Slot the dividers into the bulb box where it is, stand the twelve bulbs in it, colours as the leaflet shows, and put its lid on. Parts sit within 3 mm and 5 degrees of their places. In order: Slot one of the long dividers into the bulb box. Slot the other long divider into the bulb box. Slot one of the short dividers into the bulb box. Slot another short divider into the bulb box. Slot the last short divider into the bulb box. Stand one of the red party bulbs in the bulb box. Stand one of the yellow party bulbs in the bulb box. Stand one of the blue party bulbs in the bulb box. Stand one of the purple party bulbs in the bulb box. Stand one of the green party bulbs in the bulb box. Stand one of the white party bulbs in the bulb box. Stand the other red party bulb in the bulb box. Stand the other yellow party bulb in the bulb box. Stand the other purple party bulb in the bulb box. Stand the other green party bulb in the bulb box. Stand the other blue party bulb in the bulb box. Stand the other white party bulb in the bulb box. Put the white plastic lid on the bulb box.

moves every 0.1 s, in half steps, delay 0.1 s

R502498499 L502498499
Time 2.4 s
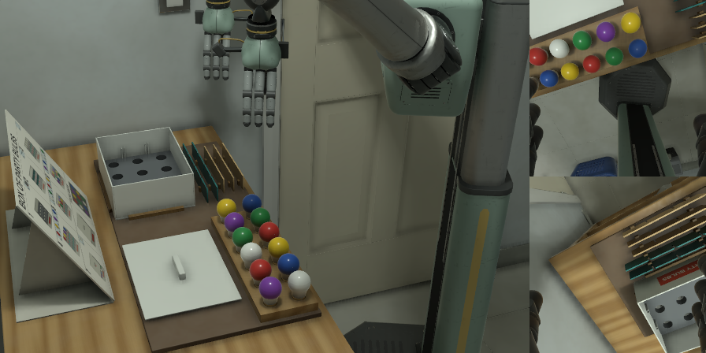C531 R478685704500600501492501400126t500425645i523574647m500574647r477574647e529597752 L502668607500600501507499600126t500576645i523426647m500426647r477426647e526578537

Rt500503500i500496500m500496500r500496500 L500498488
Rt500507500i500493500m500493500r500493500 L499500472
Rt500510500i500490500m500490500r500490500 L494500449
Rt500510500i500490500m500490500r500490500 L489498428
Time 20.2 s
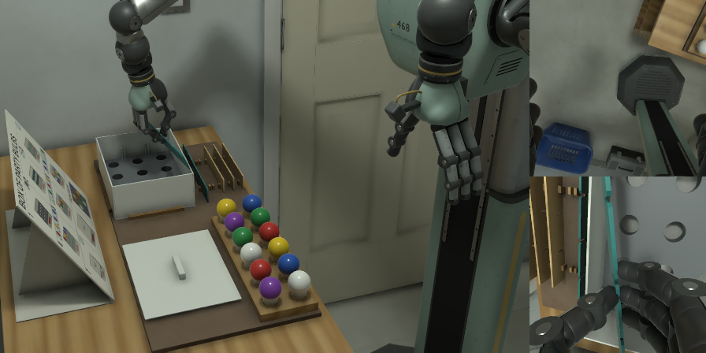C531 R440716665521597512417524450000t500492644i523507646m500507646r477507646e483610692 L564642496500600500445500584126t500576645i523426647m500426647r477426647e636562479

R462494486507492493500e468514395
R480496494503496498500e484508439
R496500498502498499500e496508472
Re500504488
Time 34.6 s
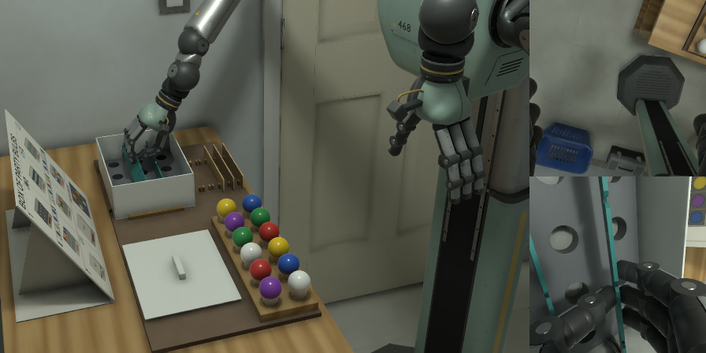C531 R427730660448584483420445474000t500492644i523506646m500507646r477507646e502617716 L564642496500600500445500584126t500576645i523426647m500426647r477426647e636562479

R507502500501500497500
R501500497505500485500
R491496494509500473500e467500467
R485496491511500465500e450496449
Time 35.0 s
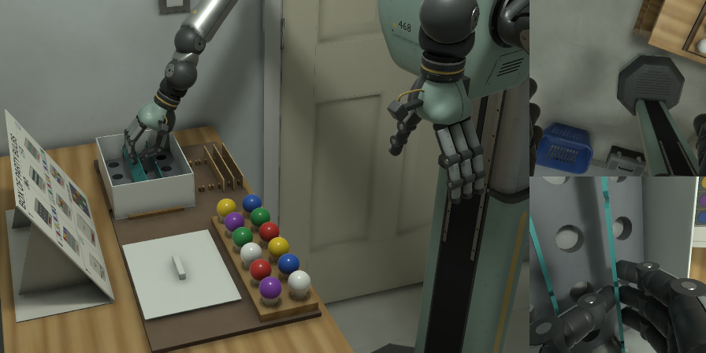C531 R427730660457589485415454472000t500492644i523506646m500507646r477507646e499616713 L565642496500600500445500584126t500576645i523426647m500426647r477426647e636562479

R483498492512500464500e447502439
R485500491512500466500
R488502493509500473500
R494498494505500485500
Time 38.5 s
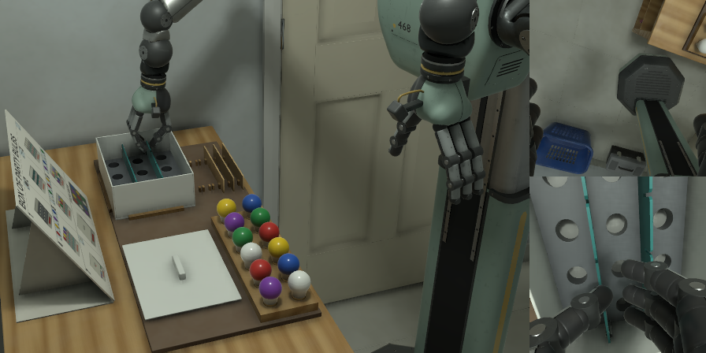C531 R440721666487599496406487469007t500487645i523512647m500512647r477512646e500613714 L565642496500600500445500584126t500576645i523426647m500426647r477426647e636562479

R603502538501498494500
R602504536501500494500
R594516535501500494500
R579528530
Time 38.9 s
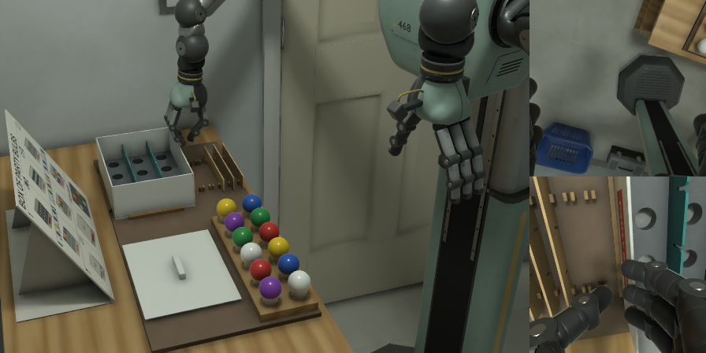C531 R459722674490599497406489468007t500487645i523512647m500512647r477512646e510611722 L564642496500600500445500584126t500576645i523426647m500426647r477426647e636562479

R555534522
R531532511
R512518504
R503504501
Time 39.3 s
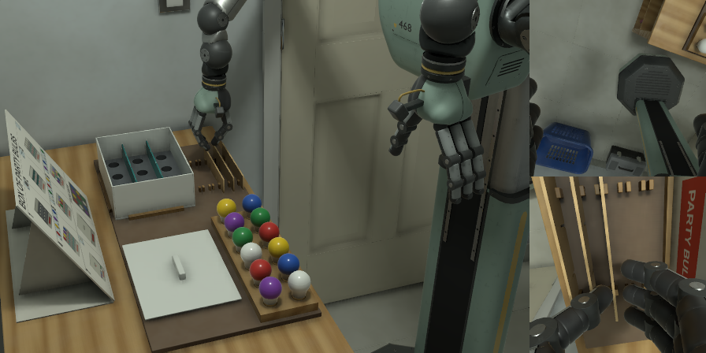C531 R472730679491600497406491468007t500487645i523512646m500512647r477512646e515610726 L564642496500600500445500584126t500576645i523426647m500426647r477426647e636562479

hold
hold
hold
hold
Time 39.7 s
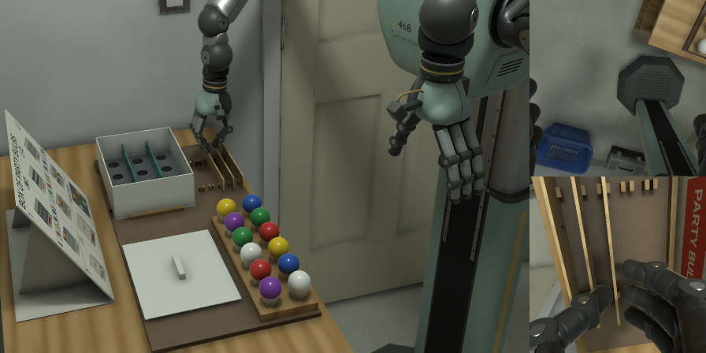C531 R471730679491600497406491468007t500487645i523512646m500512647r477512646e515610726 L564642496500600500445500584126t500576645i523426647m500426647r477426647e636562479

R502516499
R502532496
R503538498
R502534499
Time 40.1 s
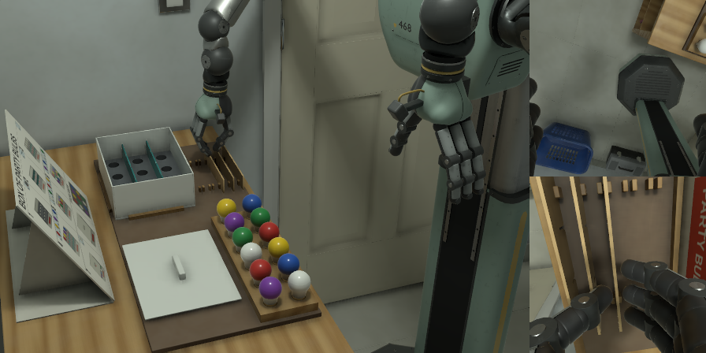C531 R472733678492600497406491468007t500487645i523512646m500512647r477512646e512611724 L564642496500600500445500584126t500576645i523426647m500426647r477426647e636562479

R503528501
R502520499
hold
hold
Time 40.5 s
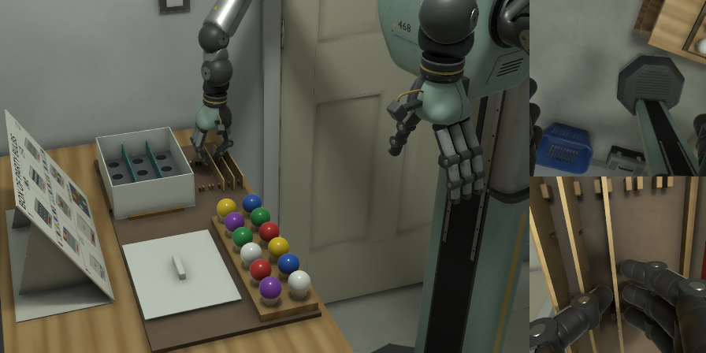C531 R471740678492600497406491468007t500487645i523512646m500512647r477512646e509613722 L564642496500600500445500584126t500576645i523426647m500426647r477426647e636562479

Rt500501500i500498500m500498500r500499500
Rt500504500i500495500m500495500r500496500
hold
Rt500504500i500495500m500495500r500496500
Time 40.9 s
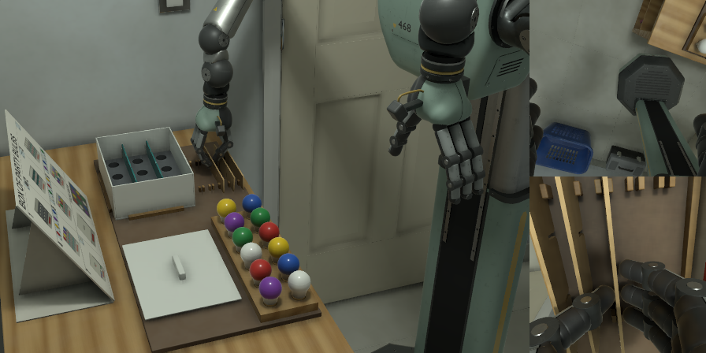C531 R472740678492600497406491468001t500490645i523509647m500509647r477509646e509613722 L564642496500600500445500584126t500576645i523426647m500426647r477426647e636562479

R502496499t500499500i500495500m500495500r500495500
R502482499t500503498i500498499m500498499r500499499
R502464499500498500500t500512494i500495497m500494497r500495497
R502442499500496500500t500521489i500492495m500491495r500492496
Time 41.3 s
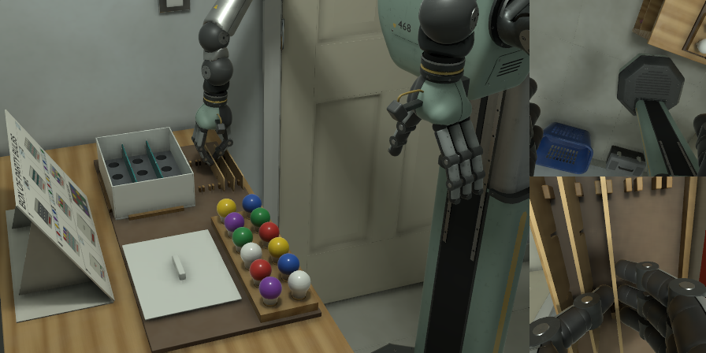C531 R472738678492600497406491468000t500489645i523506647m500507647r477507646e510613722 L564642496500600500445500584126t500576645i523426647m500426647r477426647e636562479

R503422498500492500500t500523488i500490495m500489495r500490496e538486526
R498414494500482500500t500521489e538490523
R492418491500470500500r500490495e529492515
R479438482500464500500i500489495r500489495e503496501
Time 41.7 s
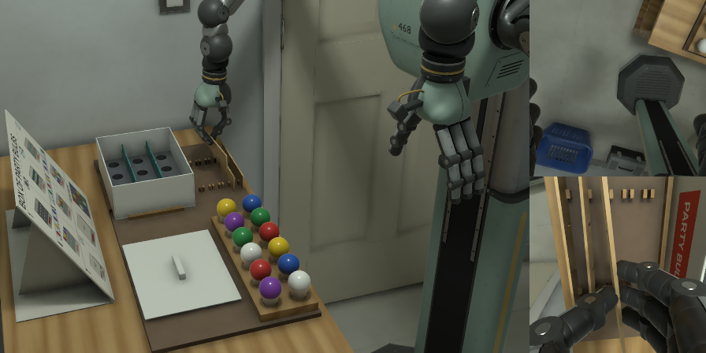C531 R471719677491600496411490454000t500492644i523506646m500507646r477507646e519609728 L565642496500600500445500584126t500576645i523426647m500426647r477426647e636562479

R471468473500464500500m500489494
R461486466500462500500
R457494463500462500500
R457498463500462500500
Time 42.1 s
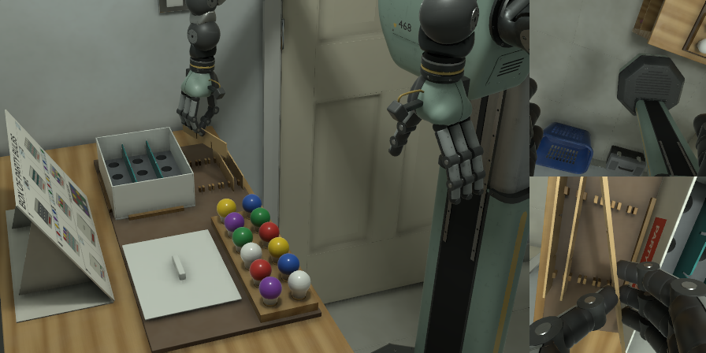C531 R462715670493600493428490432000t500492644i523506646m500507646r477507646e512610724 L564642496500600500445500584126t500576645i523426647m500426647r477426647e635562479

R457498463500462500500
R459498462498464501500
R457498463498464501500
R458498465501464502500
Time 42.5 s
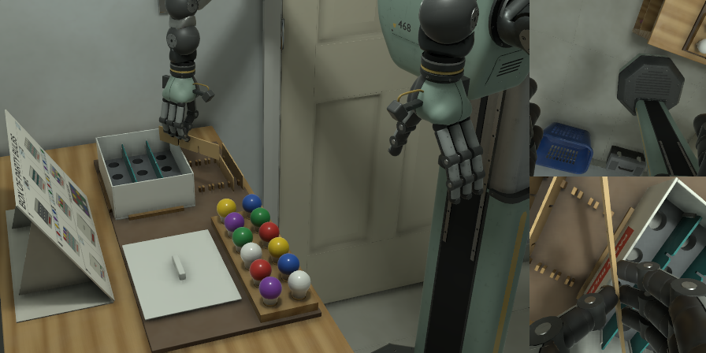C531 R453715662495599491449490414000t500492644i523506646m500507646r477507646e503611717 L564642496500600500445500584126t500576645i523426647m500426647r477426647e636562479

R457498463501462502500
R456498462498462501500
R457498463498464501500e458498453
R457498463499462503500
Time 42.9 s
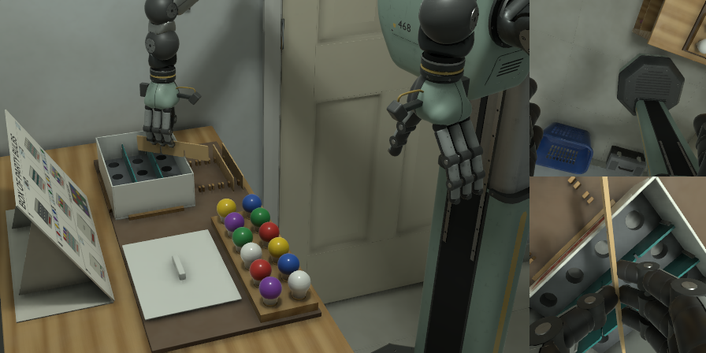C531 R444715655498599489472489404000t500492644i523506646m500507646r477507646e496612710 L564642496500600500445500584126t500576645i523426647m500426647r477426647e636562479

R457498463499464503500
R461498466500466500500
R465498468500468500500
R474498474500474500500
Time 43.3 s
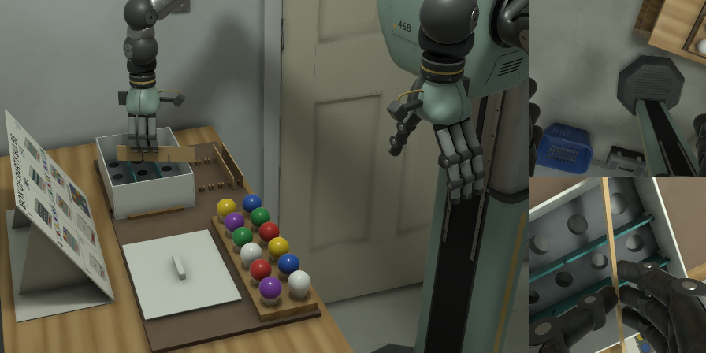C531 R434715646501599488502488401000t500492644i523506646m500507646r477507646e486612696 L564642496500600500445500584126t500576645i523426647m500426647r477426647e636562479

R483498485501484502500
hold
hold
hold
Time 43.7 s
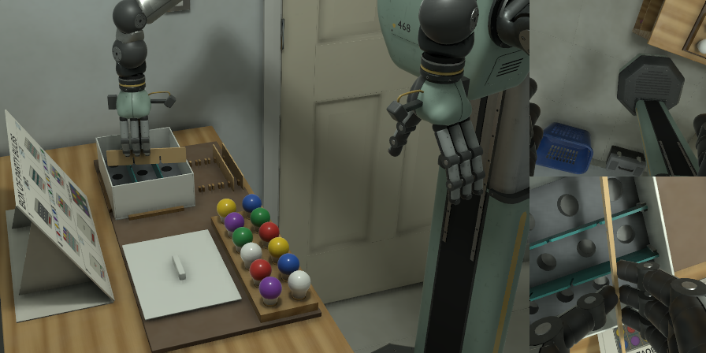C531 R431715644502599489510489401000t500492644i523506646m500507646r477507646e484612693 L564642496500600500445500584126t500576645i523426647m500426647r477426647e636562479

R503498501
R502500499
R503512501497500499500
R502524503496498500500
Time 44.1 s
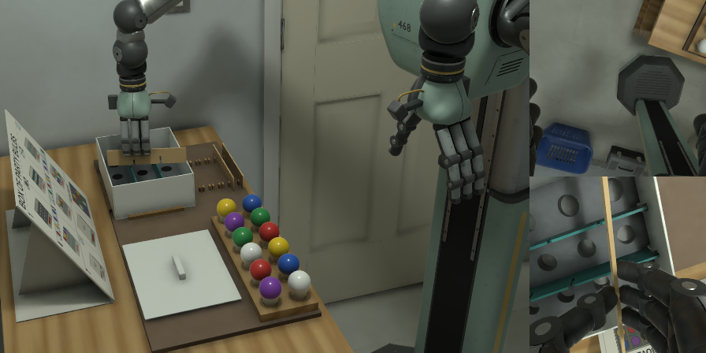C531 R431716644501599489509489401000t500492644i523506646m500507646r477507646e484613693 L564642496500600500445500584126t500576645i523426647m500426647r477426647e636562479

R504530502496488500500
R504530500498480501500
R502528496500476500500
R501526494500476500500
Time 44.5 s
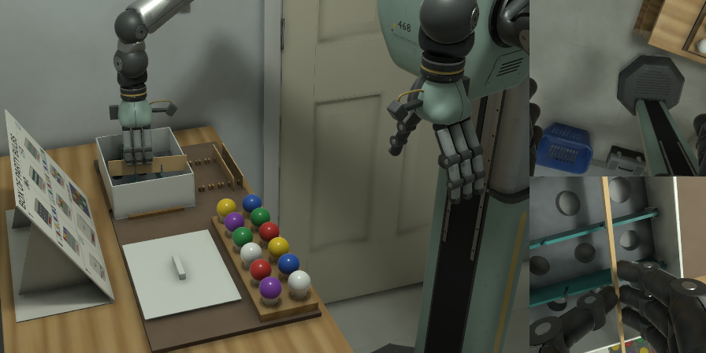C531 R432723644503599487519486403000t500492644i523506646m500507646r477507646e484615692 L564642496500600500445500584126t500576645i523426647m500426647r477426647e636562479

R502528496500482500500
R503526498501490502500
R503526501501494502500
R502524503
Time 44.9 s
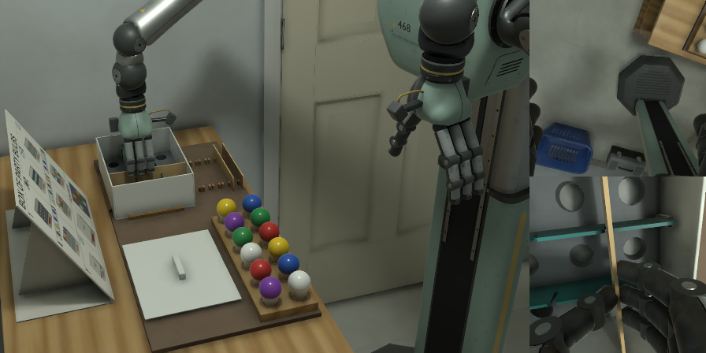C531 R432729643505599487531487406000t500492644i523506646m500507646r477507646e482618688 L564642496500600500445500584126t500576645i523426647m500426647r477426647e636562479

R503522501
R503520501
R503510501
hold
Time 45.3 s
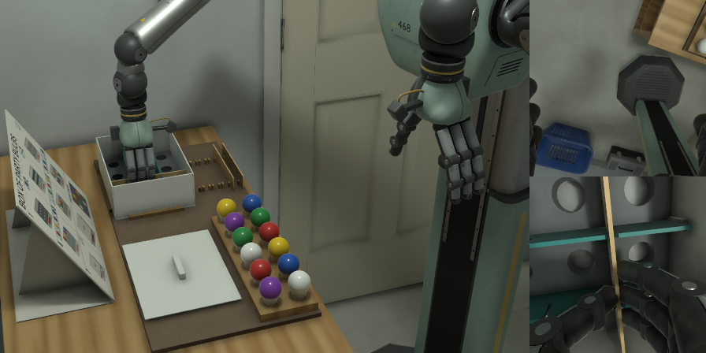C531 R432734643505599487531487406000t500492644i523506646m500507646r477507646e482621686 L564642496500600500445500584126t500576645i523426647m500426647r477426647e636562479

R503498501
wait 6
Rt500510496i500494498m500494498r500494498
Rt500501500i500499500m500499500r500499500
Rt500499500i500501500m500501500r500501500
hold
Rt500500499i500501499m500501499r500501499
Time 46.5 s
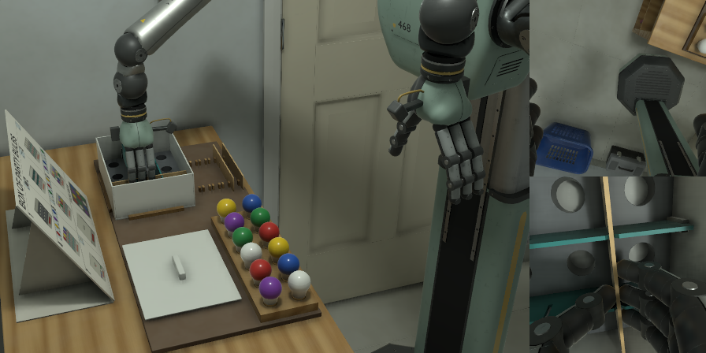C531 R432734643505599487531487406001t500490645i523508647m500508647r477509647e482621686 L564642496500600500445500584126t500576645i523426647m500426647r477426647e636562479

Rt500499499
R503498501t500498500i500502500m500502500r500502500
Rt500498500
R503486501i500501500m500501500r500501500
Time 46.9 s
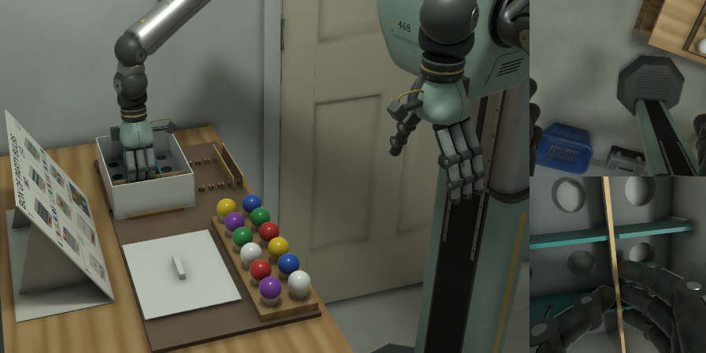C531 R432734643505599487531487406003t500489644i523509646m500510646r477510646e482621686 L564642496500600500445500584126t500576645i523426647m500426647r477426647e636562479

R503466501i500502500m500502500r500501500
R507450503500504500500t500499500r500501500e504474517
R513438509500512500500e508464528
R524446515500522500500r500501500e520472542
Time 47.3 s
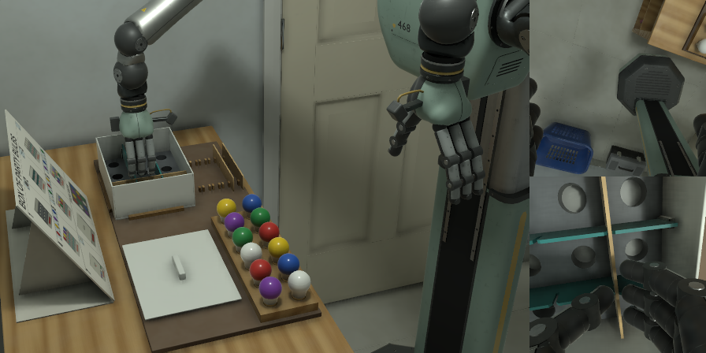C531 R432727644504599487529487405006t500488644i523511646m500511646r477511646e483618689 L564642496500600500445500584126t500576645i523426647m500426647r477426647e636562479

R532470524500530500500t500499500i500501500
R537490528502534499500
R537496528502536499500
R537498528500536500500
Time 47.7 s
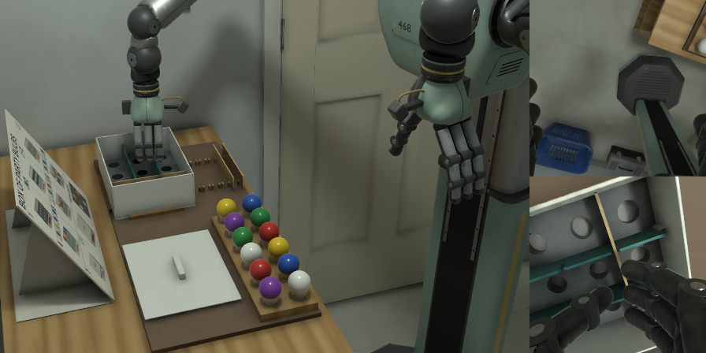C531 R440721650501599488503488401007t500487644i523512646m500512646r477512646e489614701 L564642496500600500445500584126t500576645i523426647m500426647r477426647e636562479

R535498528500536500500
R537498528499536498500
R537500528499536498500
R537500528502536499500
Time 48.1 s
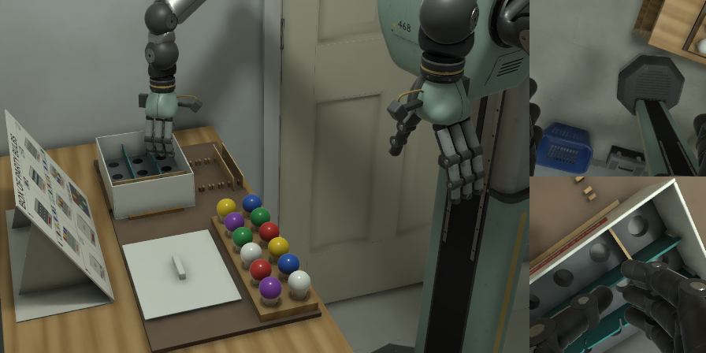C531 R447721656497599488476488404007t500487644i523512646m500512646r477512646e496613710 L564642496500600500445500584126t500576645i523426647m500426647r477426647e636562479

R536498527502536499500
R536498527500536500500
R535498528500534500500
R537498528502534499500
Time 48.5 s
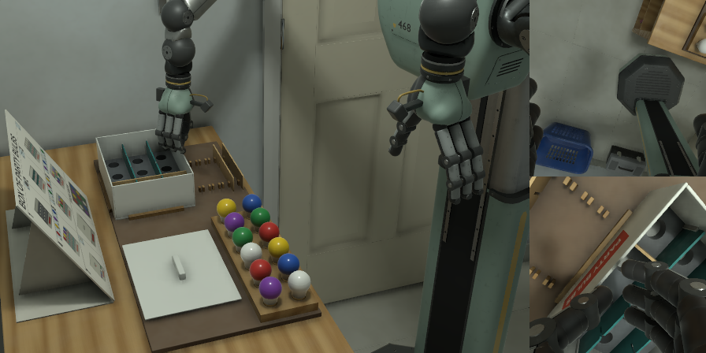C531 R454721662495599490451489414007t500487644i523512646m500512646r477512646e503612717 L564642496500600500445500584126t500576645i523426647m500426647r477426647e636562479

R537500528502536499500
R537500528502536499500
R537498528500536500500
R537498528500536500500
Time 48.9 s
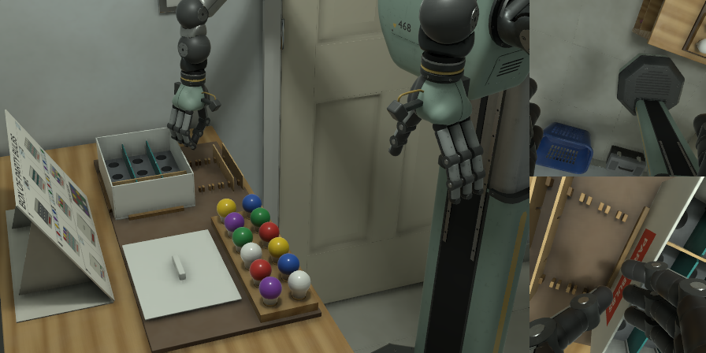C531 R462721669493599493429490430007t500487644i523512646m500512646r477512646e509611722 L564642496500600500445500584126t500576645i523426647m500426647r477426647e636562479

R538500530501536497500
R537502528501534497500
R539506527500536500500
R542512528500534500500
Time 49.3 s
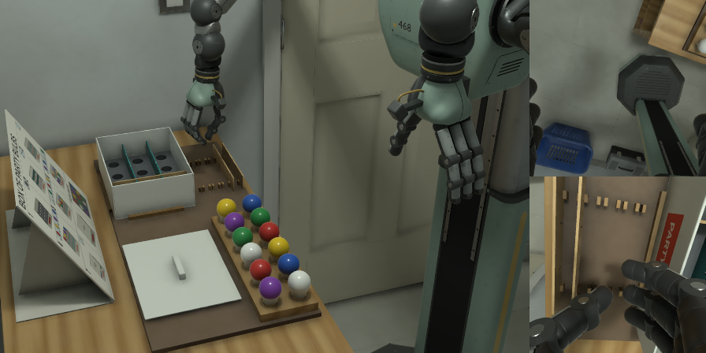C531 R469722674492600495415491449007t500487644i523512646m500512646r477512646e514610725 L564642496500600500445500584126t500576645i523426647m500426647r477426647e636562479

R543522529502532499500
R537528524502524499500
R526530514
R515522505
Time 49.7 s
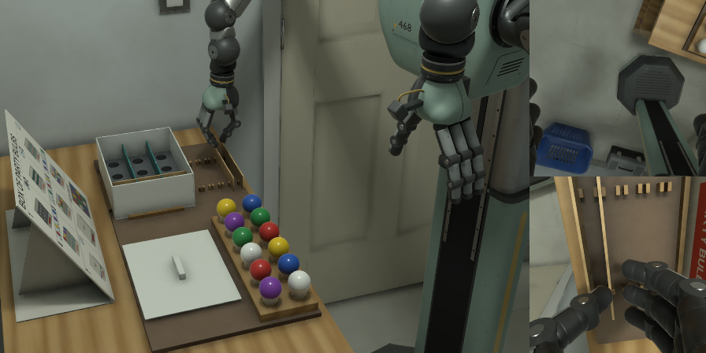C531 R477728680492600497406492468007t500487644i523512646m500512646r477512646e518609728 L565642496500600500445500584126t500576645i523426647m500426647r477426647e636562479

R507510503500500500500
R503502501
hold
hold
R502514499
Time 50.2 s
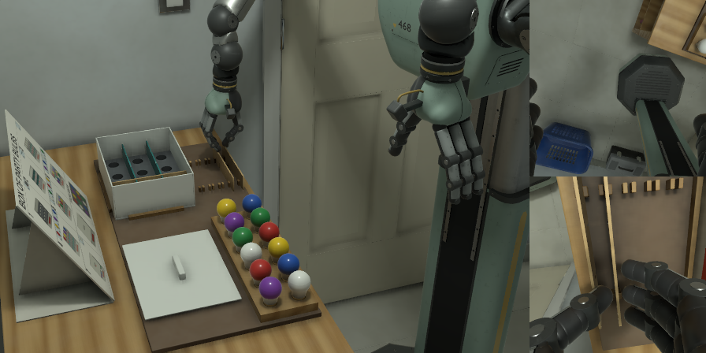C531 R478730680492600497406492468007t500487644i523512646m500512646r477512646e518609728 L564642496500600500445500584126t500576645i523426647m500426647r477426647e636562479

R501532497
R502538499
R502534499
R502528499
